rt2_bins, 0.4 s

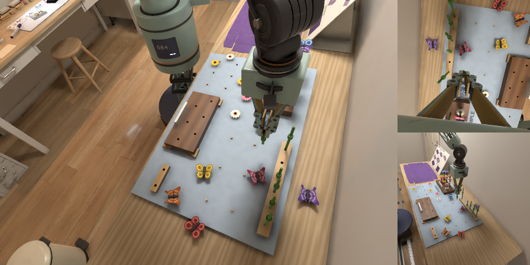R 736 431 981, 1 1 -100, -33 -94 -1, 6. Base. Camera 1092 349 1531, -53 -17 -83, -7 99 -15

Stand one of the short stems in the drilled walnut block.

0 71 56 130 128 128 128 249 128 128 128
